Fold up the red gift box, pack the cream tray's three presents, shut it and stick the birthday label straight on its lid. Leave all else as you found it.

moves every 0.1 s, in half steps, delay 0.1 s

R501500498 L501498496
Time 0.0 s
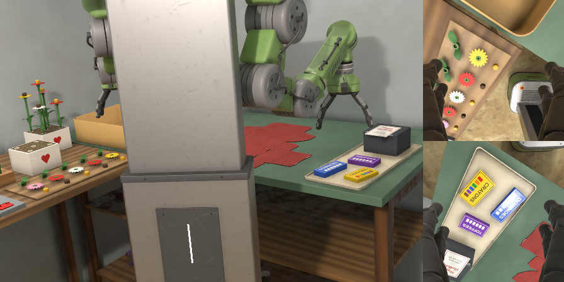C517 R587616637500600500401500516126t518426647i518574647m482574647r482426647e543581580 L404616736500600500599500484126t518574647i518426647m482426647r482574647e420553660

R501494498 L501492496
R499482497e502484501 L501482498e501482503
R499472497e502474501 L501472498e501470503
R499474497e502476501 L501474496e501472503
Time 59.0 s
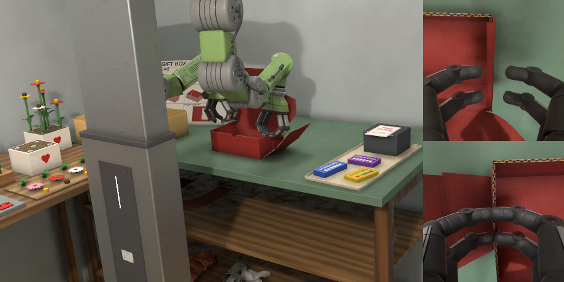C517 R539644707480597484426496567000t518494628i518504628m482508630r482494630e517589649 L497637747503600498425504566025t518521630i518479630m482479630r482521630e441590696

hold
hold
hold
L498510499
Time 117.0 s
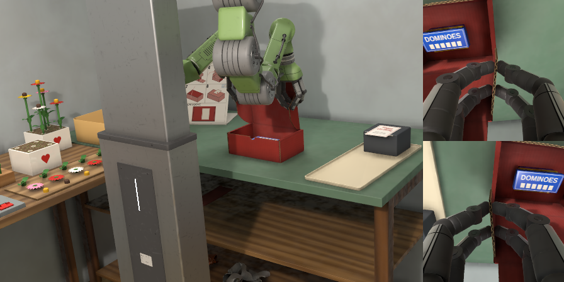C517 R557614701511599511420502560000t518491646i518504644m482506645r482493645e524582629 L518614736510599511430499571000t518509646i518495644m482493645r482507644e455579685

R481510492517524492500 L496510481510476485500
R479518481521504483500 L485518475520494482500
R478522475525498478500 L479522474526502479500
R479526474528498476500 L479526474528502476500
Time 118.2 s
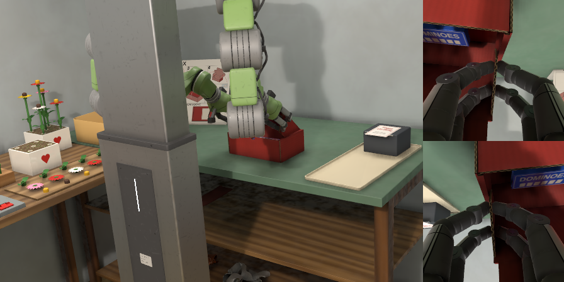C517 R548629692550566556428495569000t518491646i518504644m482506645r482493644e513592582 L510629725549567556421506562000t518509646i518495644m482493645r482506644e411589659

R495522497512498489500 L497520493514502490500
R497514498508498491500 L501514496509502494500m500517492r500479488
R498508499 L501508498505502496500
hold
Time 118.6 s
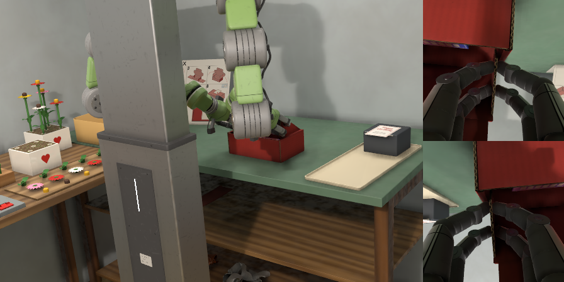C517 R547632691554557562427495569000t518491646i518504644m482506645r482493644e516591576 L510632724554558562422507562000t518509646i518495644m482493645r482507644e404588660

R500502500500500500500
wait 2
Rt500511495i500485491m500486493r500515492 Lt500489495i500515493m500513494r500484492
Rt500504499i500495498m500495498r500505498 Lt500496499i500505498m500505499r500494498
Rt500499500i500501500m500501500r500499500 Lt500501500i500499500m500499500r500501500
Rt500499500i500501500m500501500r500499500 Lt500501500i500499500m500499500r500501500
Rt500498499i500502500m500502500r500499500 Lt500501499i500498499m500498499r500501499
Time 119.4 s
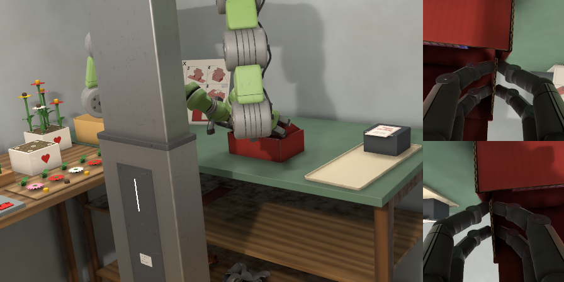C517 R547632691554557562427495569000t518489646i518505645m482507646r482491645e516591576 L509632724554557562422507562000t518511647i518494645m482492646r482508645e404588660

Ri500502500m500502500r500498500 Lt500502500i500498500m500498500r500501500
Rt500495499i500508500m500508500r500494500 Lt500505499i500493500m500493500r500506500
Rt500491500i500511501m500510500r500489501 Lt500509500i500489502m500490501r500511501
Rt500490501i500511502m500509501 Lt500510500i500489502r500512501
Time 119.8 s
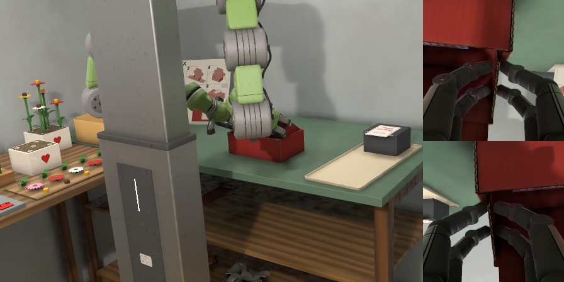C517 R547632691554557562427495569008t518485646i518510645m482512646r482488645e516591576 L510632724554557561422506563008t518515646i518490644m482488646r482512645e404588660

R500500500t500496501i500508502m500506501r500495501 Lt500505501m500494501r500507502
Rr500498501 Lt500501500i500496501r500502501
Rt500502500 Lt500498500
R496496495t500498500i500504500m500504500r500497500 L496496495t500501500i500496500m500496500r500502500
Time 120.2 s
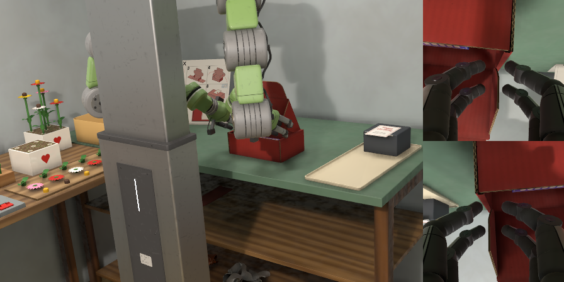C517 R547633691554557562427495569024t518479647i518519647m482519646r482480646e516591576 L510632724554557561422506563024t518521646i518481646m482481646r482521647e404588660

R480478477i500504500r500497500 L481478475t500502500i500496500
R461458457498498499500 L463460463501502503500i500496500r500503500
R462454460490488493500 L461458490500512517500t500507500i500492500m500493500r500507500
R470456473483478486500 L467466528499522531500t500502500i500498500m500498500r500502500
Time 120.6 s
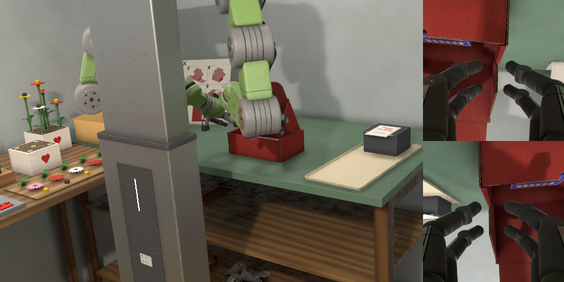C517 R541627685553558562426497567029t518477647i518523647m482522646r482477646e520588572 L504627719554559560424504564029t518523646i518477646m482477646r482523647e398584661

R476458479478472483500 L474468550499526538500t500506500i500494500m500493500r500506500
R477456480473470482500 L477466555501530542500t500501500i500498500m500498500r500502500
R478458483473470482500 L483470554499534540500t500507500i500493500m500493500r500507500
R477458487475470483500e508496498 L489476555499536538500t500501500i500498500m500498500r500502500e590512527
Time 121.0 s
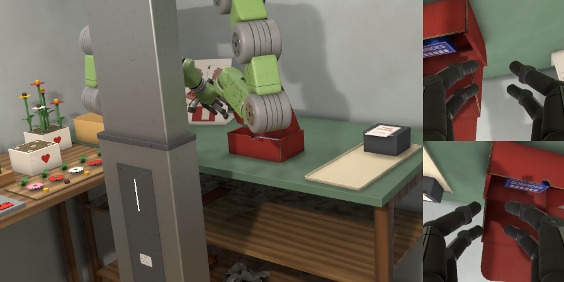C517 R536617680548562562414517549030t518477647i518523647m482523646r482477646e526585568 L498620729546573550440485579040t518528647i518472646m482472647r482528647e409584649

R478458497475470483500e503504502 L502484554496538534500t500506500i500494500m500494500r500507500e587510554
R480458508475470480500 L516492554494540530500t500510500i500490500m500490500r500510500
R486462524475470480500 L532498553494544527500t500516500i500485500m500485500r500515500
R491462535473470482500 L542504552492546523500t500518500i500482500m500482500r500518500
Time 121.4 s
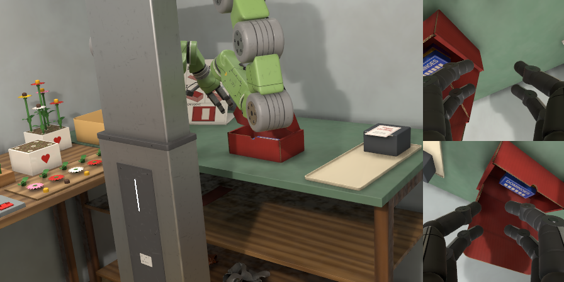C517 R531608680543568560410536523030t518477647i518523647m482523646r482477646e527585570 L500617741540585534471476593056t518537647i518464647m482464647r482536647e428587659

R494464542473470482500 L547506551490546522500t500514500i500485500m500485500r500515500
R494464544475468480500 L547506551490546522500t500508500
R494464544475468480500 L550504548491546520500
R494464542473470482500 L551506542490544518500
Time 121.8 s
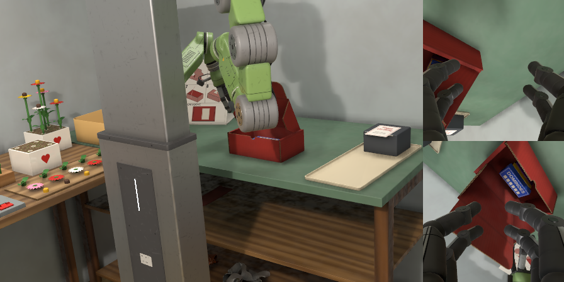C517 R530600689539574555414550493030t518477647i518523647m482523646r482477646e520589585 L511619752534593514508482598089t518553647i518448647m482448647r482552647e445585681

R494464542475470483500 L555508530493540514500
R494462542476468482500 L559510516495536511500
R492462540475468480500 L567512497496530507500
R492464540475470480500 L572514483496524502500
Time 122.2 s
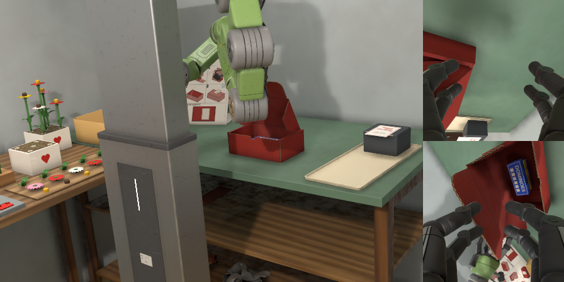C517 R528593699537579549426557464030t518477647i518523647m482523646r482477646e516587603 L524621757526597500539490592090t518553647i518447647m482447647r482553647e459579698

R494464542476470482500 L574516476496522499500
R493464539477470484500 L575516471497520498500
R495474525483478489500 L576516469497520498500
L578518471497520498500
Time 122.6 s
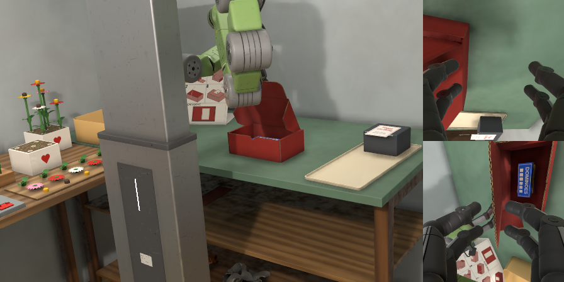C517 R527585708537583542444556439030t518477647i518523647m482523646r482477646e513580619 L541625752524597492554493584090t518553647i518447647m482447647r482553647e469575703

L578518471498518496500
Re502476482 L576516469496518495500e525494505
L551510479497512498500
hold
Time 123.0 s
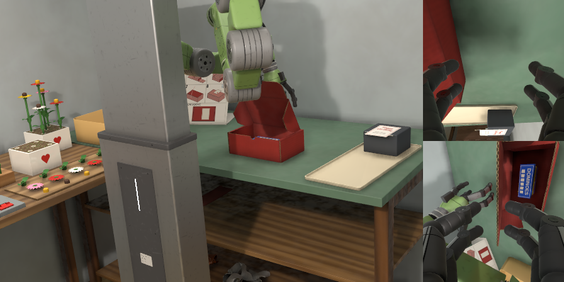C517 R527585708537583542446556437030t518477647i518523647m482523646r482477646e513577620 L557629745524596485565495576090t518553647i518447647m482447647r482553647e480572706

L499500497501500498500
hold
hold
hold
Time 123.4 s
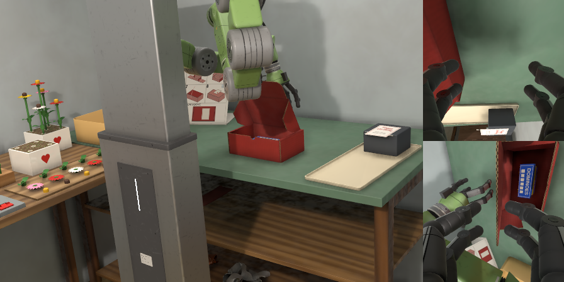C517 R527585708537583542446556437030t518477647i518523647m482523646r482477646e513576619 L558629745524596485566495575090t518553647i518447647m482447647r482553647e482571706

R507516504498502503500t500501500i500498500m500499500r500501500 L497520493e498516499
R513534509494502506500t500505498i500493498m500493498r500506498 L497542491500502500500
R513536509495502504500t500502500i500498500m500498500r500502500 L495546489
R510528509498502503500t500504500i500496500m500496500r500504500 L496536492
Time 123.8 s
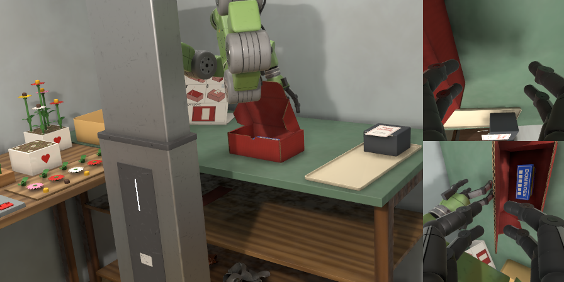C517 R529590710535585539444553436024t518480646i518520646m482520646r482480646e513578620 L558635744524596485566495575090t518553647i518447647m482447647r482553647e482574706

R505518503i500497501m500497501r500503501 L494530491
Rt500504501 L494520491
Rt500504500i500495500m500496500r500504500 L494510491
Rt500505500i500495500m500495500r500504500 L491502492
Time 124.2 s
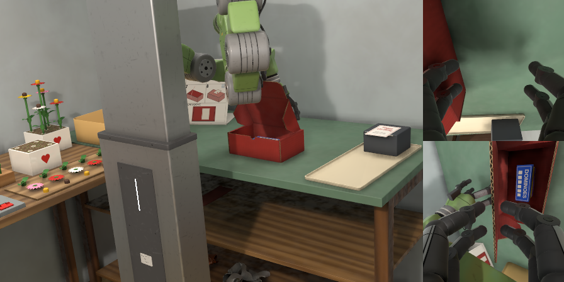C517 R530593711534586538443552436018t518483647i518517647m482517647r482483646e514579621 L557641743524596485566495575089t518553647i518448647m482447647r482553647e481576705

Rt500505500i500495500m500495500r500504500
R500500500t500505500i500495500m500495500r500504500
Rt500505500i500495500m500495500r500504500
R498500496501500498500t500505500i500495500m500495500r500505500
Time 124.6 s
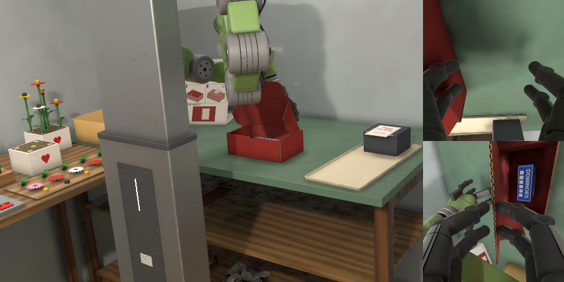C517 R530593711535586538443552436006t518489647i518511647m482511647r482487646e514579621 L556641742524596485566495575090t518553647i518447647m482447647r482553647e480577704

R489508488507500493500t500505500i500495500m500495500 L499498497
R480518477513500487500t500500499i500495500m500495500r500505500
R474526470522500481500t500500499i500499500m500500499r500505500
R476532472527500477500t500504499i500497499m500497499r500502499
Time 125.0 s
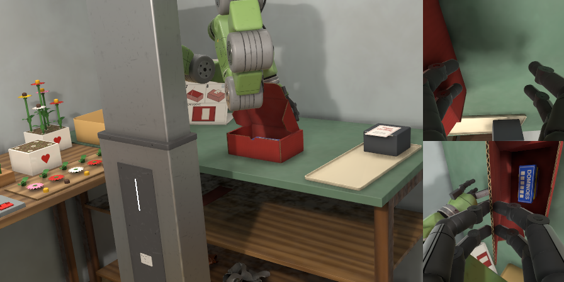C517 R528595708541580544447560440001t518490647i518507647m482507647r482491647e514582616 L556641742524596485566495575090t518553647i518447647m482447647r482553647e480577704

R480536477528500476500t500510497i500491496m500491496r500509496
R483538482530500474500t500514494i500483491m500483492r500516491
R487544484530500474500t500516492i500480489m500480490r500519490
R489550488528500476500i500482490m500482491
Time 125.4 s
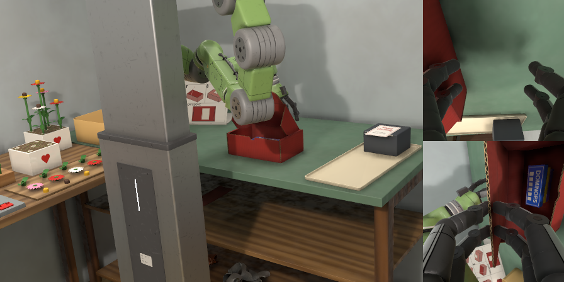C517 R524601703554559560461581456000t518492647i518505646m482506646r482492646e518588600 L556641741524596485567494574088t518553647i518449647m482447647r482553647e480576704

R494552494527500475500t500515493 Li500496499
R500552500526500476500i500482491m500482491 Li500492499
R504554505518498483500 Li500488499
R506550509511498491500t500511495i500486493m500486494r500514494 Li500485498m500496499
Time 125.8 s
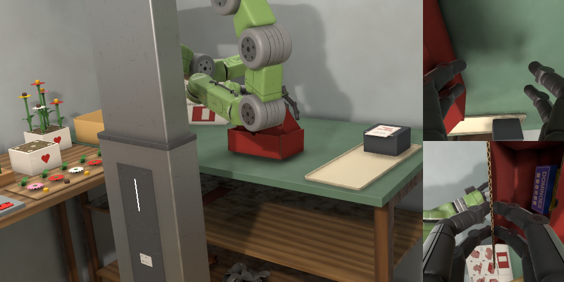C517 R522610701563535570477594474000t518492646i518505646m482506645r482492646e524590594 L557640742525596486567494574080t518553647i518457648m482450647r482553647e480576704

R504536508505500496500t500503499i500494498m500494498r500505499 Li500484498m500496500
R502528504t500498501i500498499m500498499r500499501 Li500486498m500498500
R502528501t500497501i500498498m500498498r500499501 Li500488498m500499500
R502530501t500496500i500498497m500499497r500498500 L495500497m500501500
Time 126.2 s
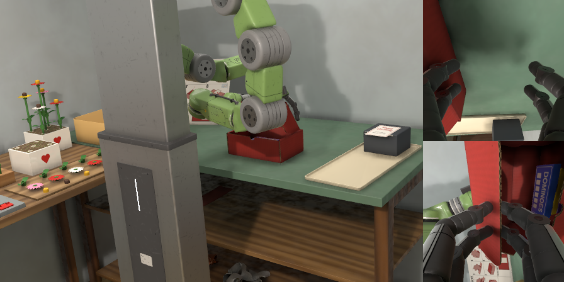C517 R523616702563530571480595478002t519492646i518510648m482510648r482491646e525592594 L557641742524596485567495574089t518553647i518448647m482446647r482553647e480576704

R502530501492500504500t500496500i500498497m500499497r500498500 L494486494504500505500i500489497
R500530500487500508500t500494500i500503497m500502497r500496500 L492470490508498510500
R501528498485502512500t500494500i500503497m500503498r500496501 L488460482509498511500
R500526500481502514500t500495500i500503498m500502498r500498501 L481456475511498512500
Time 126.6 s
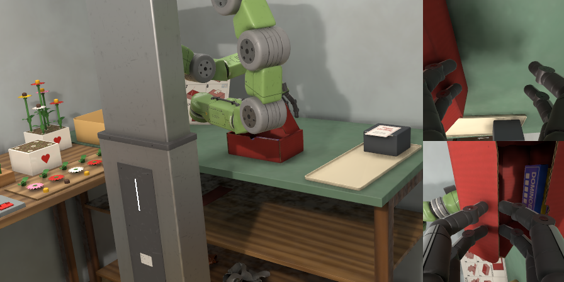C517 R523622702562535570477594474012t519485647i518514647m482514646r482483646e525592593 L555637741520597489566494575092t518553647i518445646m482447647r482553647e480576703

R498524499480502515500t500498500m500503500 L474454468509500511500i500493499
R499524497482500517500t500501500i500502501m500502501 L470452463506500509500i500495500
R499524497483500515500m500501501 L466458460506500509500i500496500
R500526500484502513500i500500501m500500501 L469468460508500510500i500497500
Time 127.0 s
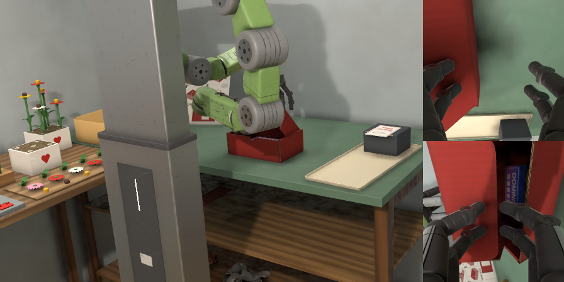C517 R522628702557551565466586462017t519483647i518516646m482516646r482481647e523592594 L550626734513599496566494574095t518553647i518442646m482447647r482553647e477577697

R502526501484502513500 L473482465507498512500i500498500
R502526501485500512500 L477496473507500512500i500499500
R500524500488500511500 L483508482506500509500i500499501
R498520499489500509500 L490514486504500505500i500499501
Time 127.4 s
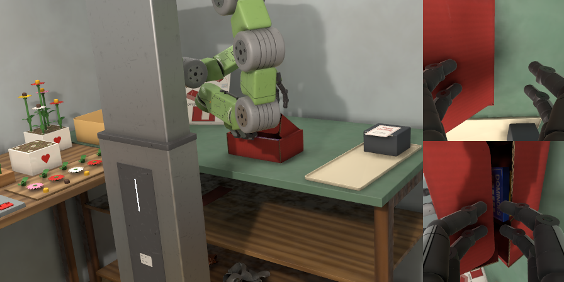C517 R522634702552562558459578453016t518484646i518516647m482516647r482484646e521592595 L544623727506600502567494574092t518553647i518445646m482447647r482553647e474577691

R497516498493500507500r500498501 L491516489i500498500
R495514497m500503501 L492516490
R495510497i500506502m500506502r500495502 L493516493
R496508495t500498501i500508503m500509503r500494502 L494516494m500498500
